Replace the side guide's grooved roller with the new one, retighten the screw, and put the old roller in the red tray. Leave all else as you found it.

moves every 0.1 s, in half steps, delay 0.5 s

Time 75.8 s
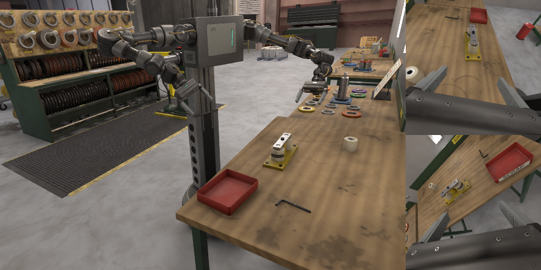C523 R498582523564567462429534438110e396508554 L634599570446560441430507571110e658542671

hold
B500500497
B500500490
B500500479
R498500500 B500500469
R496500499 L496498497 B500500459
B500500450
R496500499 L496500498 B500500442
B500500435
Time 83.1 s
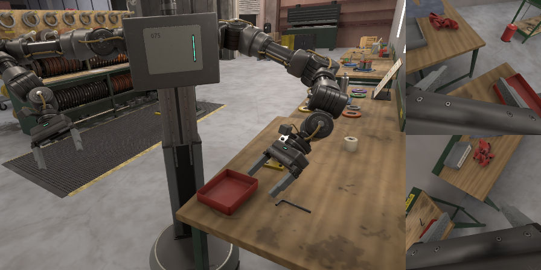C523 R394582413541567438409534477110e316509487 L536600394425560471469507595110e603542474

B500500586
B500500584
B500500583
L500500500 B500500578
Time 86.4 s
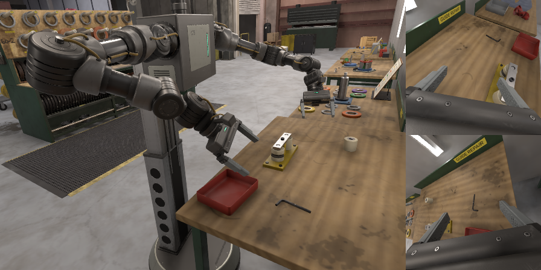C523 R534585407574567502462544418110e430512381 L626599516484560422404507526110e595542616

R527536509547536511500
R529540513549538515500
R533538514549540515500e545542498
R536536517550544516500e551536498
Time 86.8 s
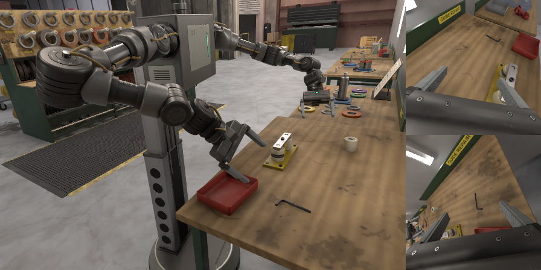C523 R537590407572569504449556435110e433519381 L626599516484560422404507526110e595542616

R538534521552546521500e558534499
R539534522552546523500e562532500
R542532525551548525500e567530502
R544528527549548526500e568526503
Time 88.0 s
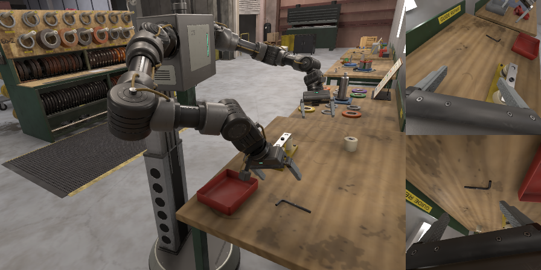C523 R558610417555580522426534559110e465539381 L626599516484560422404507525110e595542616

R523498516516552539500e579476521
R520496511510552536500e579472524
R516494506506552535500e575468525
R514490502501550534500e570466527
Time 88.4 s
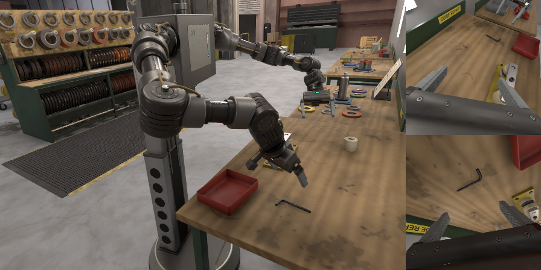C523 R567613422544586526450499586110e482539384 L626600516484560422404507525110e595542616

R513484498498548531500e566466528
R511482494494546527500e559464527
R508478491491544524500e552462526
R508476488489542520500e549464526
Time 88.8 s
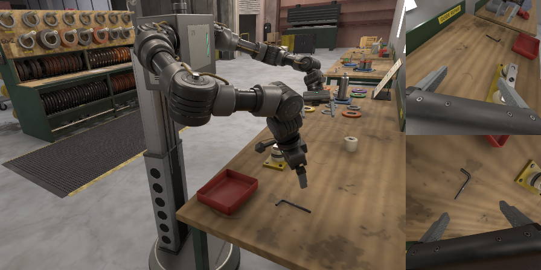C523 R573612426528593524492477597110e498534388 L626599516484560422404507525110e595542616

R508476488489538517500e542464525
R508478488489536515500e535472524
R505478488491530510500e529474519
R505480488490526507500e523478516
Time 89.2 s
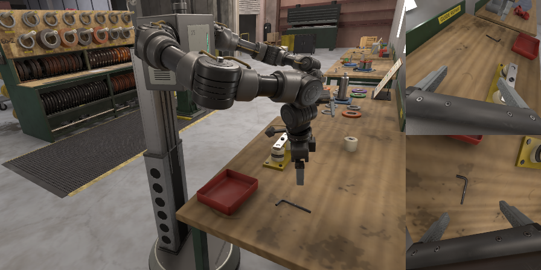C523 R576610426514598517530480593110e511527393 L626599516484560422404507526110e595542616

R502482491492520506500e520478513
R503486494493516505500
R501492496496510504500
hold
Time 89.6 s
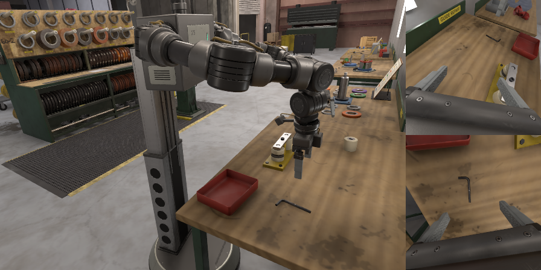C523 R577605424505600507556492582110e520520398 L626599516484560422404507526110e595542616

R500498500500502500500
hold
hold
hold
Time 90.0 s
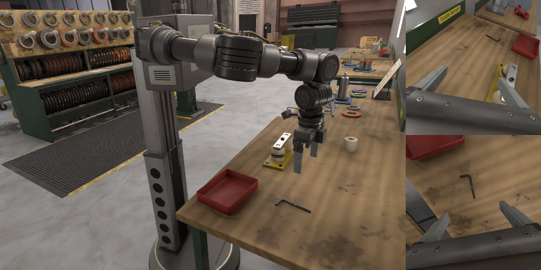C523 R578602422501600501568498574110e524516401 L626600516484560422404507526110e595543616

R500500500
R500504500 L500498500
R500510500e501508501 Le501504501
R500518500e501516501 Le502508504
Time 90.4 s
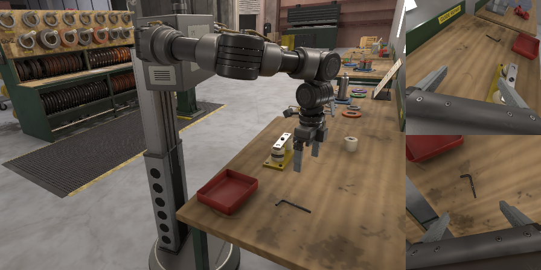C523 R578601421500600500571500571110e524516401 L626599516484560422404507526110e595543616

R500524500e500524500 Le503514506
R500530500e500532500 Le503516508
R500536500e500538500 L500498500e503520508
R500540500e500540500 Le505522507
R500542500e500542500 Le505522507
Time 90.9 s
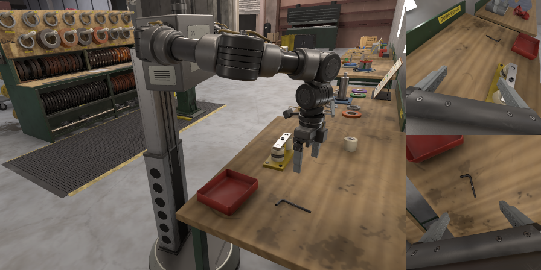C523 R578602421500600500571500571110e524516401 L626599516484560422404507526110e596543616

R500542500e500542500 Le505522507
R500540500e500540500 Le505524507
R500538500e500538500 Le504522504
R500534500e500536500 Le504520504
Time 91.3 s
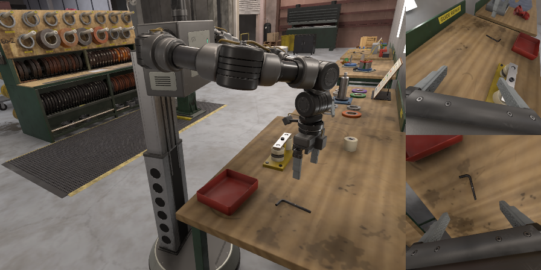C523 R578608421500600500570500571110e524523402 L626599516484560422404507525110e596546617

R500528500e500530500 L500500500e503516503
R497522500e500524500 Le501514501
R500512500
hold
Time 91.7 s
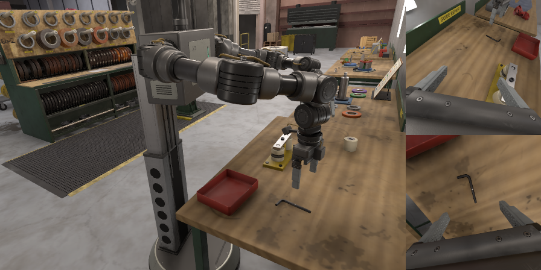C523 R578616421500600500571500571110e525531402 L626599516484560422404507525110e597551619

R500502500
hold
hold
hold
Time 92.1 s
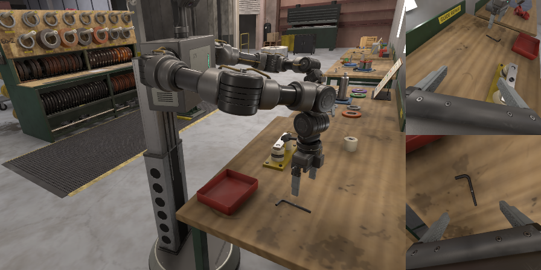C523 R578623421500600500570500571110e525537402 L626599516484560422404507525110e598554619

R499518501500500500460e501504501 L462512511504496501485
R499534501500500500460e504506504 L423524524507492501470
R499534501500500500460e506508505 L402530535509490502500
R499518501500500500460 L402526535509492502460
R499510501500500500460 L404530534509492502500
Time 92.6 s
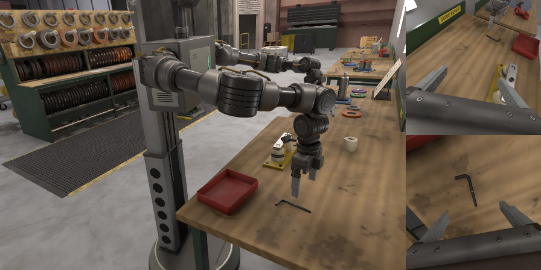C523 R578624421500600500570500571110e525538402 L626599516484560422404507526110e598554619

R499506499500500500474 L404532531509492502484
L404530531507490504500
R500500500 L404528531507490504500
L404530534509492502500
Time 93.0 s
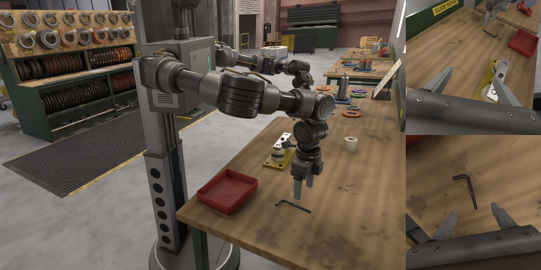C523 R579629421500600500571500571076e525539402 L614603520487563423402505521090e594559628

L409528531509492502500e480506528
L441518519e488502516
L478506507
L497502500
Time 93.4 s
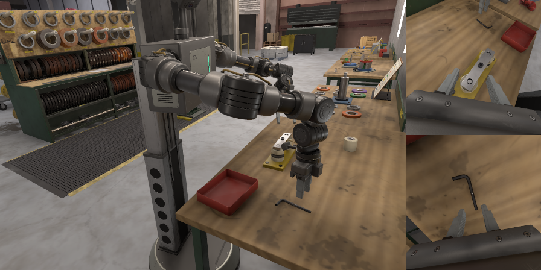C523 R578630421500600500571500571035e525540402 L592610527491568427401502514060e587562638

hold
hold
R499524501500498500497
R499548501500498500493
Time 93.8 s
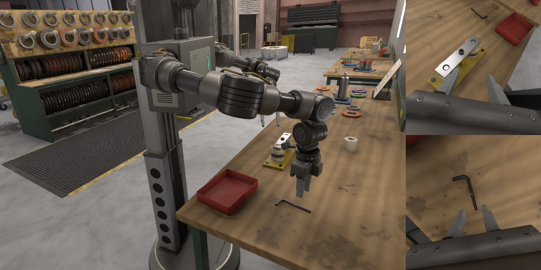C523 R578630422500600500571500571035e525540403 L578614532494571429400500509060e583564643

R499560501500498500500
R501554501499498499496
R501546501
R499538501
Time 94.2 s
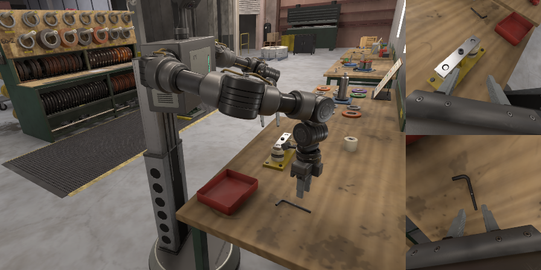C523 R578630422500600500571500571035e525540403 L578614532493571430400500510060e583564643

R499526499500500500500
R499518499
R500508500
R500504500
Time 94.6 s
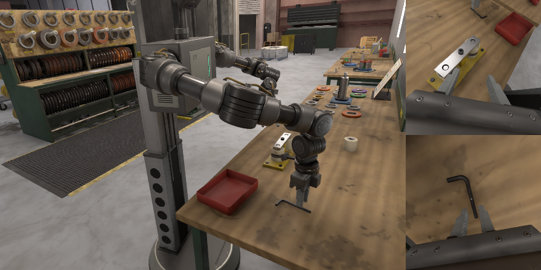C523 R578640422500600500570500572024e526546404 L578614532493571430400500510060e583564643

R500504500500500500476
hold
hold
hold
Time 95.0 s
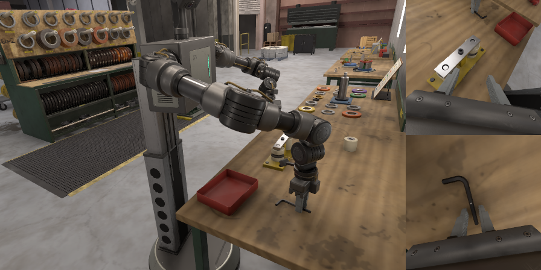C523 R578646422500600500569500572024e527550406 L578614532493571429400500510060e583564643

hold
hold
hold
hold
R499488499
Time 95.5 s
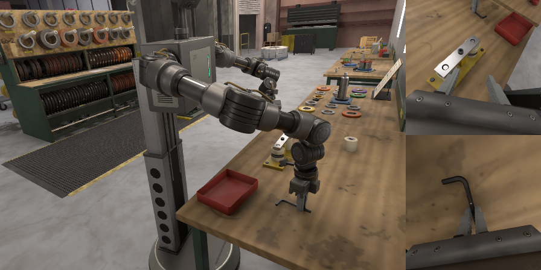C523 R579646422500600500569500572008e527550406 L578614532493571429400500510060e583564643

R500468500500500500500
R507438507503500497500e498458487
R513420518508500494500
R533424538518502487500
R548442558528502482500
R557454568532502477500
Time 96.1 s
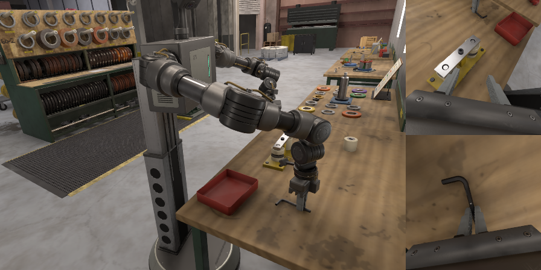C523 R578646422500600500569500572008e527550406 L578614532493571429400500510060e583564643

R557458571534502475500
R551460574534504475500
R544460573533504473500e481518485
R541462573533502473500e480520487
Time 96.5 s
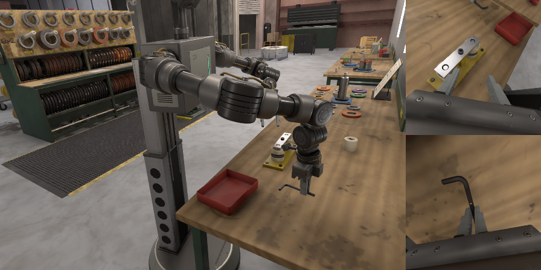C523 R583631427507599508570490571008e525542402 L577614532493571429400500510060e583564643

R537466572534502475500
R534466572534502475500
R528470572534504475500
R523470573533504473500
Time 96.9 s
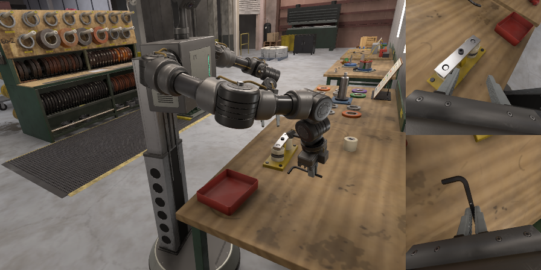C523 R594622442523593530567463564008e522544400 L578614532493571430400500510060e583564643

R520472573533504473500
R516474572532502475500
R511478573534502475500e479558508
R506480573534502475500
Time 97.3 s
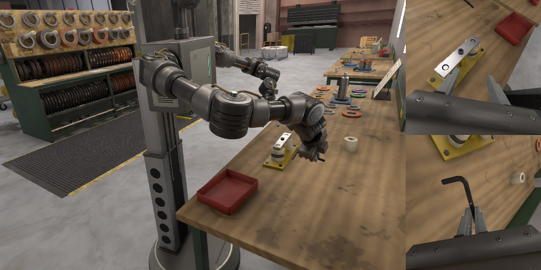C523 R601615456539578549559438552008e519549398 L578614532493571430400500510060e583564643

R500480574534502475500
R496482572532502475500
R492484574533504473500
R487488573534504475500
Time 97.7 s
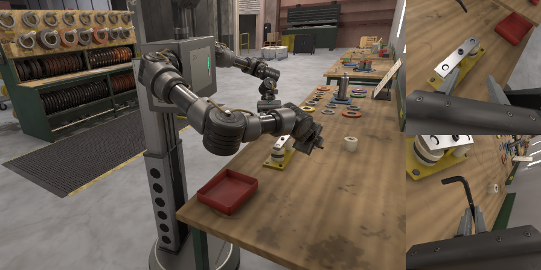C523 R605610469551560561549421537008e514560399 L578614532493571430400500510060e583564643

R483490571533502476500
R484498559529502478500
R485508549523502481500e482556543
R488524530515502489500e487538532
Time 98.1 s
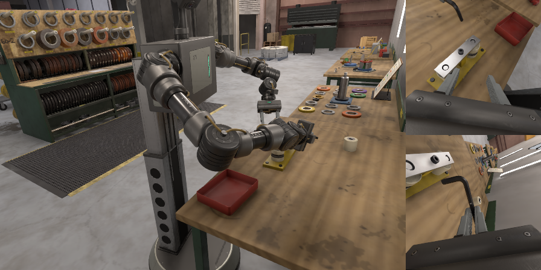C523 R606606484560535572534407516008e510573402 L578614532493571430400500510060e583564643

R495534512
R497534503
R500524500
R500512500
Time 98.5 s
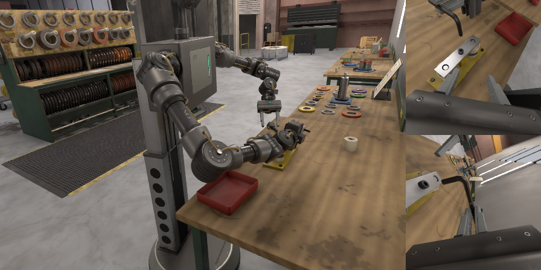C523 R602605499566505575516402493008e505589410 L578614532493571430400500510060e583564643

hold
hold
hold
R500506497
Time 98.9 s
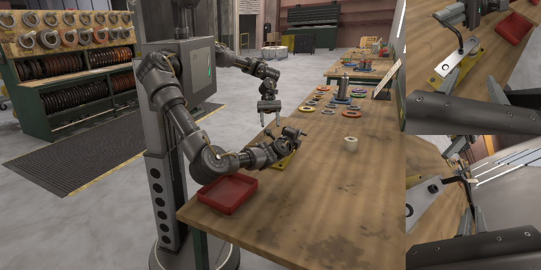C523 R601610501566500575513402488008e503595416 L578614532493571430400500510060e583564643

R500514497500502500500
R499516499
R500512500
R501506499
R501504499
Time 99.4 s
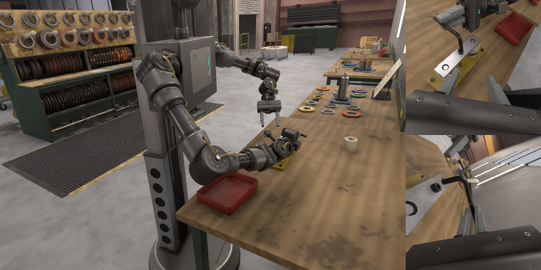C523 R601612502566500575514402488008e503596416 L578614532493571429400500510060e583564643

R503502497499500499500
R503500497496500496500
R503496500491498492500
R503494503491494489500
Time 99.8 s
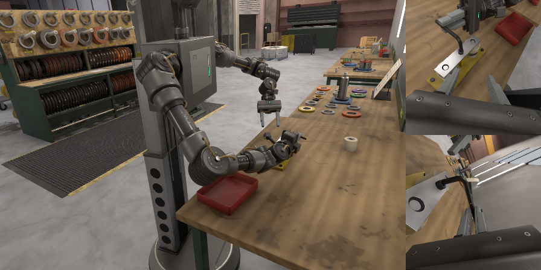C523 R601614501567500574513402488008e502597417 L578614532493571430400500510060e583564643

R502494504490490488500
R502494507490488488500
R502494507490488488500
R500494508490488488500
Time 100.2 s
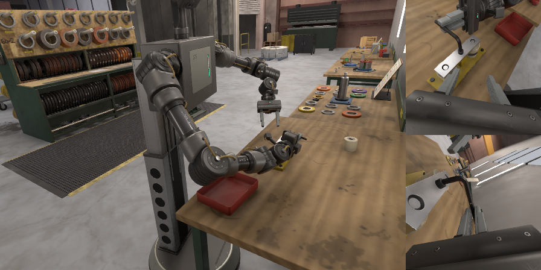C523 R602614501567500574513402488008e503597417 L578614532493571429400500510060e583564643

R500496508493488490500
R500500508496488496500
R502502507499488499500
R502500507500488500500
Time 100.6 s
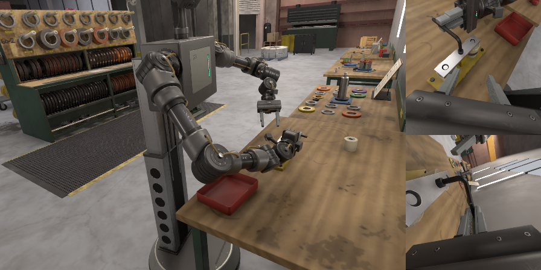C523 R602613502563500578507400494008e505594417 L578614532493571429400500510060e583564643

R503498508500488500500
R502498507500488500500
R502498504
hold
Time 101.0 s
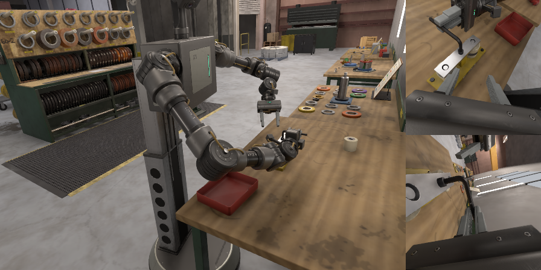C523 R602612504555500583500400500008e509591417 L578614532493571430400500510060e583564643

hold
R503502506500490500500
R505504510501482501500
R505504513500478500500
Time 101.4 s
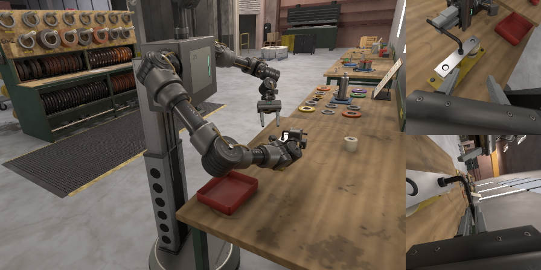C523 R603612505548501588500400500008e513589418 L578614532493571430400500510060e583564643

R505504513500480500500
R503504514500480500500
R503504514500480500500
R502502515499480499500
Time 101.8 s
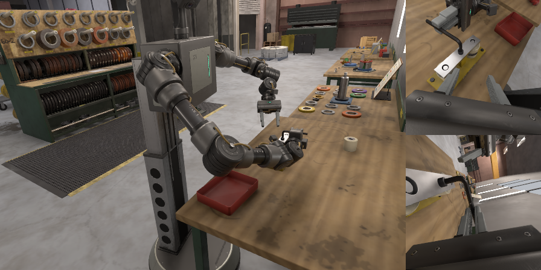C523 R603612505546500589500400500008e515588419 L578614532493571430400500510060e583564643

R502502515499480499500
hold
R500500503500496500500
R500500500
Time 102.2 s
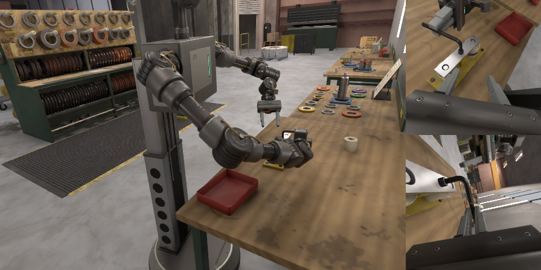C523 R604612507533500594501400499008e522584423 L578614532493571430400500510060e583564643

hold
hold
hold
hold
